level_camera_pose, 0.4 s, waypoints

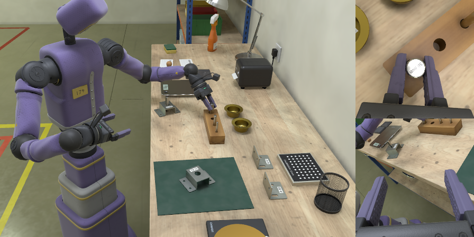R -178 591 932, 63 18 76, 69 31 -65, 68. L 155 729 1300, 52 72 -46, -67 0 -75, 19. Camera 1699, 1 52 85, 100 -1 0
R455648483563518576569531435068 L539682575552572454433500425019

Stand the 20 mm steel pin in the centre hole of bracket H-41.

R455648483563517576569531435068 L539679575552572454433500425009
